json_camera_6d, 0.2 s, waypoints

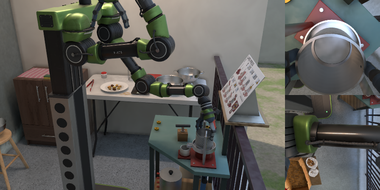R -137 -298 1164, 1 92 40, 98 7 -18, 126, tips 0 -75 146, 12 74 147, -12 74 147. L 344 209 1520, 0 91 41, 42 37 -83, 89, tips 0 52 145, 12 -54 147, -12 -55 147. Base. Camera 1762, -1 -92 -40
{"right": {"position": [-0.137, -0.298, 1.164], "rotation": [0.197, -0.396, 0.897, 0.980, 0.072, -0.184], "gripper": 0.126, "thumb": [0.000, -0.075, 0.146], "index": [0.012, 0.074, 0.147], "middle": [-0.012, 0.074, 0.147]}, "left": {"position": [0.344, 0.209, 1.520], "rotation": [0.908, -0.176, 0.381, 0.420, 0.371, -0.828], "gripper": 0.089, "thumb": [0.000, 0.052, 0.145], "index": [0.012, -0.054, 0.147], "middle": [-0.012, -0.055, 0.147]}, "base": [0.000, 0.000, 0.000]}

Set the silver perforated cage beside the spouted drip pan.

{"right": {"position": [-0.137, -0.298, 1.164], "rotation": [0.197, -0.395, 0.897, 0.980, 0.071, -0.184], "gripper": 0.126, "thumb": [0.000, -0.075, 0.146], "index": [0.012, 0.074, 0.147], "middle": [-0.012, 0.074, 0.147]}, "left": {"position": [0.344, 0.225, 1.527], "rotation": [0.907, -0.177, 0.382, 0.420, 0.370, -0.828], "gripper": 0.075, "thumb": [0.000, 0.028, 0.143], "index": [0.012, -0.033, 0.147], "middle": [-0.012, -0.034, 0.147]}, "base": [0.000, 0.001, 0.000]}
